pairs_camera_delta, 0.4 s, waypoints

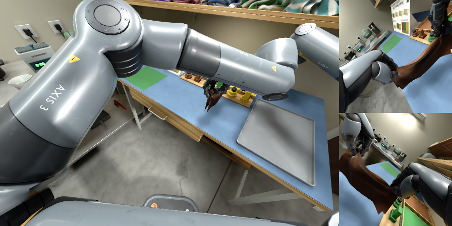R 309 -185 559, -38 47 80, -80 -60 -2, 0, tips 14 43 122, 24 52 125, 6 56 125, -13 48 121. L 191 -82 479, -4 62 79, 64 62 -45, 0, tips 17 -52 119, 25 -62 126, 6 -63 123, -13 -57 121. Base. Head 5 49. Camera 1298, 0 -66 -75

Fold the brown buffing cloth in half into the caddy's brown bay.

R: position x=+4 y=-14 z=-11 rotation rx=+5.6 ry=-10.2 rz=+5.8 thumb thumb_x=+8 thumb_y=+31 thumb_z=-17 index index_x=-2 index_y=-24 index_z=-12 middle middle_x=+0 middle_y=-11 middle_z=-6 ring ring_x=+0 ring_y=+1 ring_z=+0 | L: position x=+4 y=-13 z=-11 rotation rx=+1.7 ry=+0.2 rz=+1.0 thumb thumb_x=+5 thumb_y=-23 thumb_z=-14 index index_x=-2 index_y=+27 index_z=-12 middle middle_x=+0 middle_y=+3 middle_z=-1 ring ring_x=+0 ring_y=+0 ring_z=+0 | base forward=+0 left=+0 turn_left=+0.0
